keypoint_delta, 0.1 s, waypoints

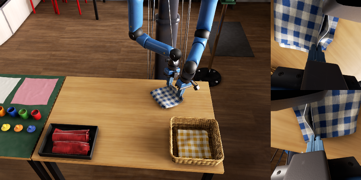R 190 1116 1138, -12 98 -14, -86 -17 -47, 3. L 247 1111 1032, -18 98 -3, 85 17 49, 3. Base. Camera 1156, -2 72 70, 100 3 0

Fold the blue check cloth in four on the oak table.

R503504503495500497503501501 L503506503495498496503500501 B500500500
